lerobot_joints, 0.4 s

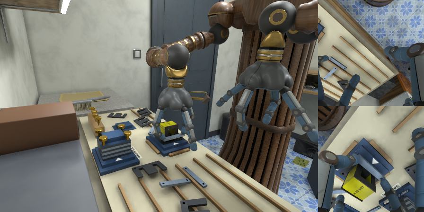R joints 7 72 -85 89 72 -94 78, 620 151 84, 0 0 -100, 100 5 0, 75, tips 0 -46 179, 121 0 175, 0 48 179, -122 0 175. L joints 82 90 -92 136 88 -89 58, 463 366 185, 0 0 -100, -100 -6 0, 88, tips 0 54 179, 146 0 157, 0 -54 179, -146 0 158. Torso joints 367. Camera 951 687 391, -42 -85 -31, -90 44 2
{"right_j1.pos": 7.0, "right_j2.pos": 72.1, "right_j3.pos": -85.0, "right_j4.pos": 89.0, "right_j5.pos": 71.9, "right_j6.pos": -94.4, "right_j7.pos": 77.6, "right_grip.pos": 38, "right_thumb_x.pos": 0.0, "right_thumb_y.pos": -46.4, "right_thumb_z.pos": 178.7, "right_index_x.pos": 120.8, "right_index_y.pos": 0.0, "right_index_z.pos": 175.4, "right_middle_x.pos": -0.1, "right_middle_y.pos": 48.1, "right_middle_z.pos": 179.2, "right_ring_x.pos": -122.1, "right_ring_y.pos": 0.0, "right_ring_z.pos": 174.8, "left_j1.pos": 81.6, "left_j2.pos": 89.7, "left_j3.pos": -92.2, "left_j4.pos": 136.4, "left_j5.pos": 88.2, "left_j6.pos": -88.6, "left_j7.pos": 58.0, "left_grip.pos": 45, "left_thumb_x.pos": 0.0, "left_thumb_y.pos": 53.7, "left_thumb_z.pos": 178.9, "left_index_x.pos": 145.6, "left_index_y.pos": 0.0, "left_index_z.pos": 157.5, "left_middle_x.pos": 0.2, "left_middle_y.pos": -53.8, "left_middle_z.pos": 178.6, "left_ring_x.pos": -145.9, "left_ring_y.pos": 0.0, "left_ring_z.pos": 157.7, "t1.pos": 366.7}

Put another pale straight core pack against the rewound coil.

{"right_j1.pos": 7.5, "right_j2.pos": 71.5, "right_j3.pos": -85.7, "right_j4.pos": 89.2, "right_j5.pos": 70.9, "right_j6.pos": -93.9, "right_j7.pos": 77.4, "right_grip.pos": 31, "right_thumb_x.pos": 0.0, "right_thumb_y.pos": -34.0, "right_thumb_z.pos": 174.5, "right_index_x.pos": 120.5, "right_index_y.pos": 0.0, "right_index_z.pos": 175.6, "right_middle_x.pos": -0.3, "right_middle_y.pos": 29.5, "right_middle_z.pos": 172.8, "right_ring_x.pos": -122.0, "right_ring_y.pos": 0.0, "right_ring_z.pos": 174.9, "left_j1.pos": 81.6, "left_j2.pos": 89.7, "left_j3.pos": -92.1, "left_j4.pos": 136.4, "left_j5.pos": 88.2, "left_j6.pos": -88.6, "left_j7.pos": 58.0, "left_grip.pos": 45, "left_thumb_x.pos": 0.0, "left_thumb_y.pos": 53.9, "left_thumb_z.pos": 178.7, "left_index_x.pos": 145.9, "left_index_y.pos": 0.0, "left_index_z.pos": 157.2, "left_middle_x.pos": 0.3, "left_middle_y.pos": -53.7, "left_middle_z.pos": 178.7, "left_ring_x.pos": -145.9, "left_ring_y.pos": 0.0, "left_ring_z.pos": 157.9, "t1.pos": 366.7}
